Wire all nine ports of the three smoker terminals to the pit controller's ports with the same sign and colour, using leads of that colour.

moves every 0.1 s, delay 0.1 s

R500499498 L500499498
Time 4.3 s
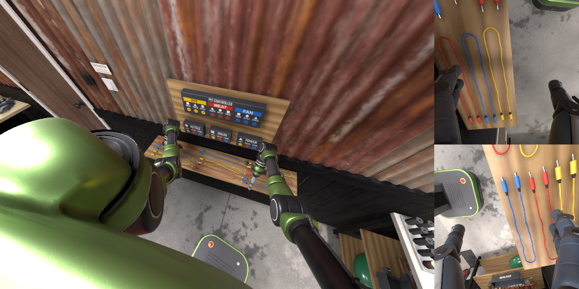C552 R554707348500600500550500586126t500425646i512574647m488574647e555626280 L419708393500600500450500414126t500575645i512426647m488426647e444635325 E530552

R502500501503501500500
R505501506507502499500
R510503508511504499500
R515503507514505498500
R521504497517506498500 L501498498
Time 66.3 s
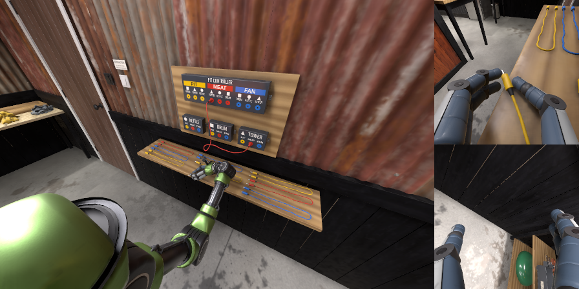C534 R590691277561547564567426491126t500425646i512574647m488574647e520644168 L461657404411546505513513598015t500517646i512484647m488485647e472648307 E527534

Lt500494500i500505500m500505500
L500500499t500495500i500505500m500505500
Lt500498500i500505500m500505500
Lt500501500i500505500m500501500
Li500505500m500500499
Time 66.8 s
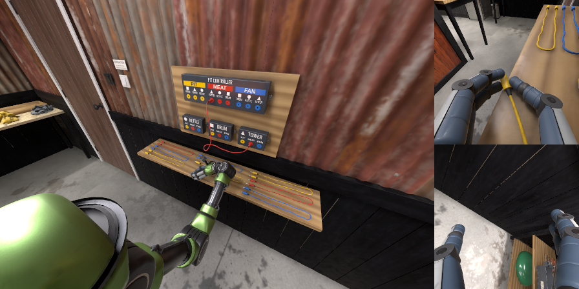C534 R590691277561547564567426491126t500425646i512574647m488574647e520644168 L461657404411546505513513598007t500513646i512490647m488488648e472648307 E527534

Li500505500
Lt500489496i500507497m500511496
Lt500478489i500514492m500520492
Lt500474485i500516490m500523489
Lt500483491i500509495m500521491
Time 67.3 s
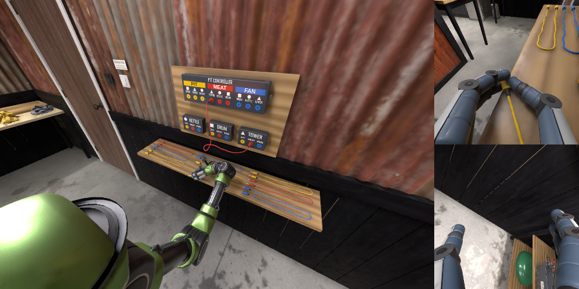C534 R590691277561547564567426491126t500425646i512574647m488574647e520644167 L461657404411546505513513598000t500507644i512500643m488487647e472648307 E527534

Lt500491496i500502499m500519492
Lt500493498m500518493
Lm500518492
Lt500492497
hold
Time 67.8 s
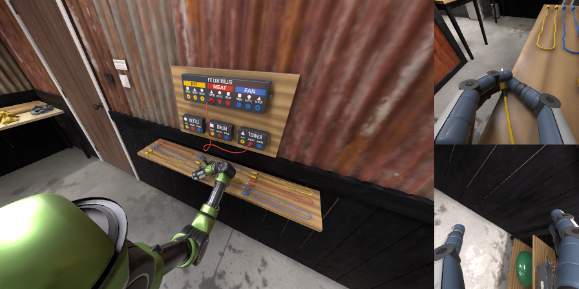C534 R590691277561547564567426491126t500425646i512574647m488574647e520644168 L461657404411546505513513598000t500508644i512500643m488487648e472648307 E527534

L500498499
L499487498500501500500
L500475497500502500500
L504466494500508499500
L509465490500514498500
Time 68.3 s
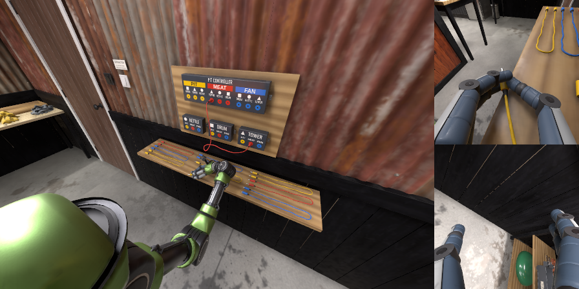C534 R590691276561547564567426491126t500425646i512574647m488574647e520644167 L461654403411546506514513598000t500508644i512500643m488487648e472648307 E527534

L513471487501520498500
L515477487501523497500
L515483488501524497500t500490495i500503498m500519491
L515485488500524497500t500492496i500502499m500518492
L515486488501524497500
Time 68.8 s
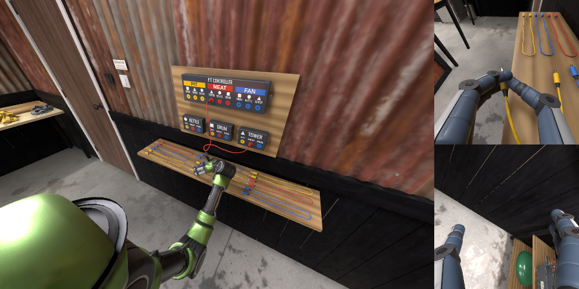C534 R590691277561547564567426491126t500425646i512574647m488574647e520644168 L466642400418549530541511591000t500508644i512500643m488487648e470652298 E527534

L515485488501523497500t500492497
L515485488501523497500
L514485488501524497500
L514485488500524497500
L514485488500524497500
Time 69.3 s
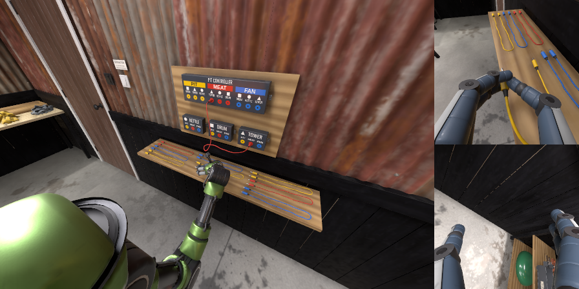C534 R590691277561547564567426491126t500425646i512574647m488574647e521645168 L474636395439552559573508568000t500508644i512500643m488488648e464657288 E527534

L514485489501524497500
L514485489501524497500
L514485489501524497500
L515484488500523497500
L516483488500523497500
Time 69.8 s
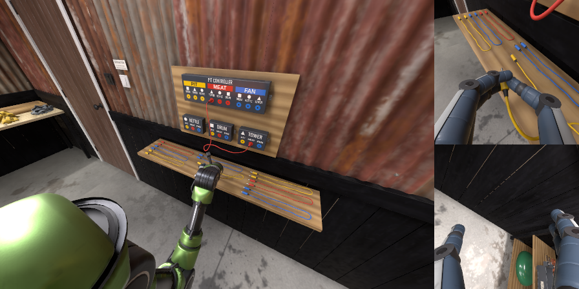C534 R590691277561547564567426491126t500425646i512574647m488574647e521645168 L481630391466554577592504538000t500508644i512500643m488488648e460659284 E527534

L517481488500524497500
L518480487499524496500t500490496i500503498m500520490
L520478487499524496500
L521476486499524496500i500503499
L522475486498524497500t500492497i500502499m500519491
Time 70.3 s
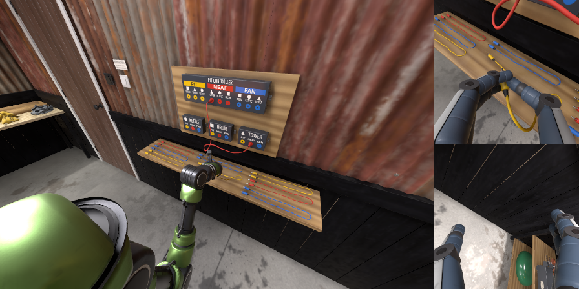C534 R590691277561547564566426491126t500425646i512574647m488574647e521644168 L490621386497555583600499504000t500508644i512500643m488488647e459658288 E527534

L522474486498524497500t500489495i500504498m500521490
L523474486498524497500t500486493i500506496m500523488
L523473486498524496500t500483491i500509495m500525487
L523473486498524496500t500481489i500510494m500527485
L524474488498524496500t500484492i500507496m500526486
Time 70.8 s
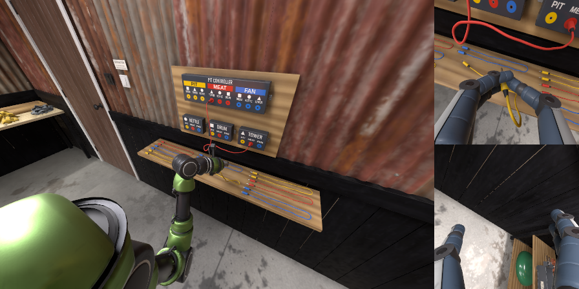C534 R590691277561547564566426491126t500425646i512574647m488574647e521644168 L500610380529557577595494469000t500508644i512502642m488488647e459653301 E527534

L525475491499524497500t500485493i500506497m500525487
L528480506500521498500t500488495i500504498m500523488
L531487522502518498500t500494498i500500501m500519491
L532495537503513498500t500493498
L530501545505508499500i500501500
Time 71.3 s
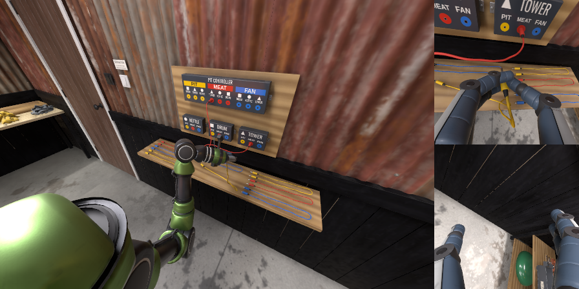C534 R590691277561547564566426491126t500425646i512574647m488574647e521644168 L511602381552556565582491443000t500508644i512502642m488488647e461647312 E527534

L527504548505505500500t500488495i500504498m500521490
L525505547506503500500t500485493i500506497m500522489
L521504541505502500500t500478487i500508495m500522490
L516504532504502499500t500476486i500510494m500524489
L510502519t500474484i500511493m500526487
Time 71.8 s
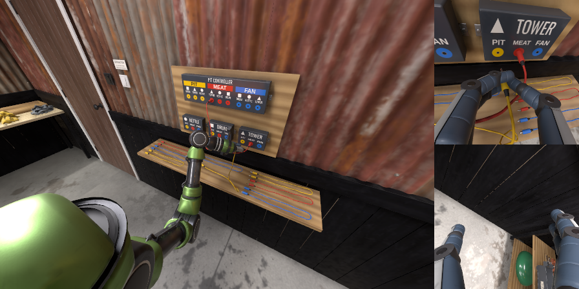C534 R590691276561547564566426491126t500425646i512574647m488574647e521644167 L524604402558551563576494435000t500508644i512503642m488488647e465639321 E527534

Lt500476486
L501499502501500500500t500482490i500506496m500523489
Lt500488494i500502499m500519492
Lt500491496i500500501m500517493
L500500499i500501500
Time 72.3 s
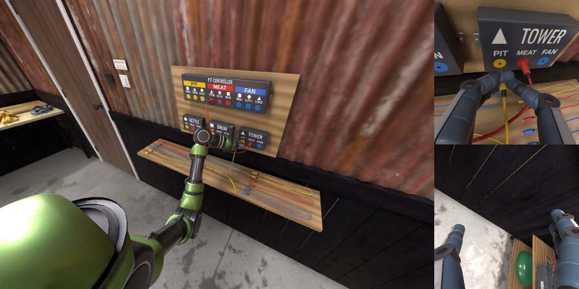C534 R590691276561547564566426491126t500425646i512574647m488574647e521644167 L526604405559549564575495434000t500506643i512502642m488487648e466639323 E527534

hold
hold
L500499499499499501500
L501499500498498501500
L502499501497497502500
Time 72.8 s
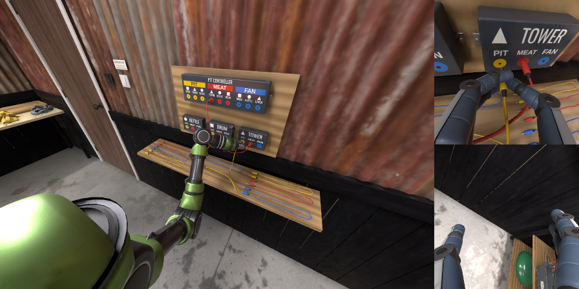C534 R590691276561547564566426491126t500425646i512574647m488574647e521644167 L526604405559550564575495434000t500507644i512501643m488487648e466639322 E527534

L502499501496496502500
L502498501495496503500
L502498501495496503500
L502499502495497503500
L502499502496497502500
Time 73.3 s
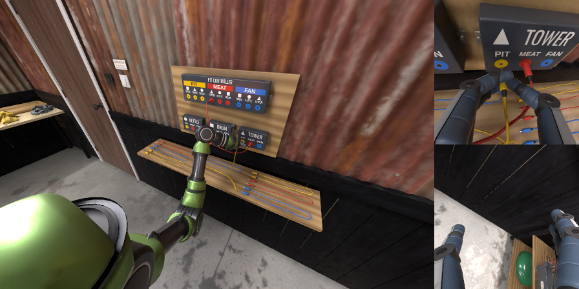C534 R590691276561547564566426491126t500425646i512574647m488574647e521644167 L527604406553556563579494439000t500507644i512501643m488487648e468636325 E527534

L502499502497498501500
L502499502
L502499502
L502499503
L502499503
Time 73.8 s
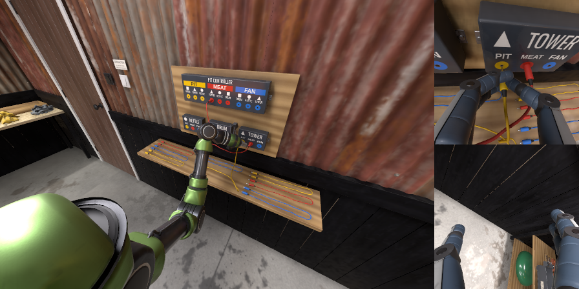C534 R590691276561547564566426491126t500425646i512574647m488574647e520644167 L528604408551559562580493441000t500507644i512501643m488487648e469635326 E527534

L502499503
hold
L501499501
Lt500489495
Lt500486493i500505497m500520491
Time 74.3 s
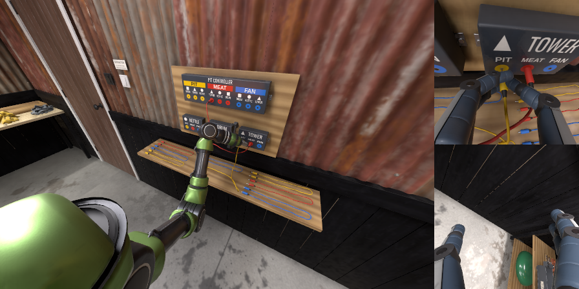C534 R590691277561547564566426491126t500425646i512574647m488574647e521644168 L528604409551559562580493441000t500507644i512501643m488487648e470634327 E527534

L500500500t500483491i500507496m500522490
Lt500480488i500510495m500525488
L501500503t500474482i500514491m500531483
L503500505t500472480i500516490m500534481
L504500506t500473481
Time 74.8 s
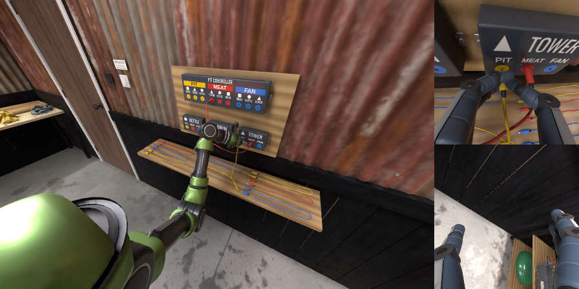C534 R590691277561547564566426491126t500425646i512574647m488574647e521644168 L528605410551559562580493441000t500505642i512503641m488487648e470634327 E527534

L504500506t500474483
L504500505m500535480
L504501505
L504501505
L503500505
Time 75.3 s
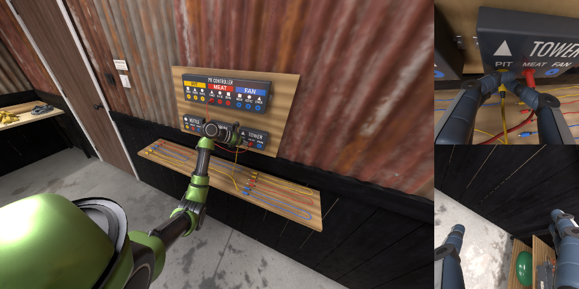C534 R590691277561547564566426491126t500425646i512574647m488574647e521645168 L530605412551559562580493441000t500504641i512504641m488487648e471633328 E527534

L503500504
hold
hold
hold
L500500500500500500500
hold
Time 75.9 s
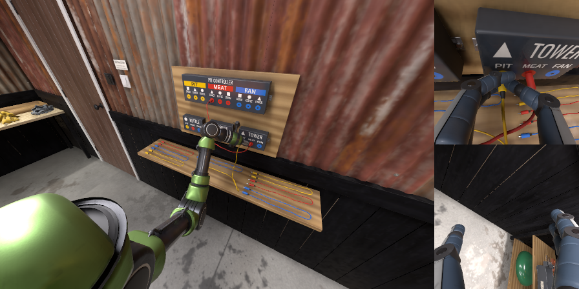C534 R590691277561547564566426491126t500425646i512574647m488574647e521645168 L530605412551559562580493441000t500504641i512504641m488487648e471633328 E527534

L499499498
L498499497
Lt500475484
Lt500477486i500513492m500534481
Lt500482490i500509495m500530484
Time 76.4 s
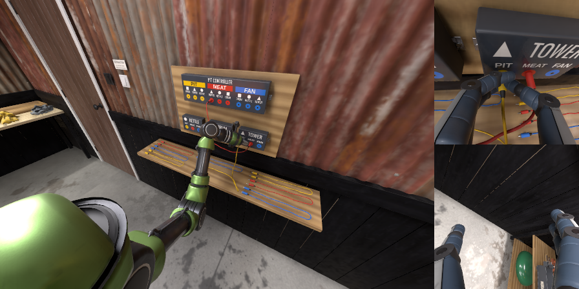C534 R590691276561547564567426491126t500425646i512574647m488574647e520644167 L529605411551560562580493441000t500504642i512504641m488487648e470633327 E527534

Lt500487494i500505498m500525488
hold
Lt500488494i500505497m500521490
L499499497t500495498i500502499m500507498
Lt500500499i500500499m500499500
